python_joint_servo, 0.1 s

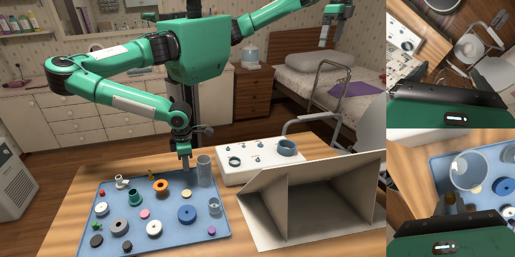R joints 97 75 -119 119 -99 70 -15, 451 -402 75, 0 0 -100, 86 -50 0, 23. L joints 121 39 -102 92 -66 97 -129, 597 211 414, 0 0 -100, 0 100 0, 110. Torso joints 647. Base. Camera 927 -697 579, -69 49 -53, 62 78 -8
right.servo_j([1.697, 1.313, -2.079, 2.076, -1.734, 1.218, -0.258])
right.gripper.move(0.023)
left.servo_j([2.103, 0.684, -1.779, 1.600, -1.160, 1.694, -2.243])
left.gripper.move(0.110)
torso.move(0.647)
base.move(0.000, 0.000, 0.000)

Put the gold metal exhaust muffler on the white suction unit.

right.servo_j([1.785, 1.339, -2.010, 2.112, -1.647, 1.346, -0.315])
right.gripper.move(0.015)
left.servo_j([2.102, 0.684, -1.780, 1.600, -1.161, 1.692, -2.244])
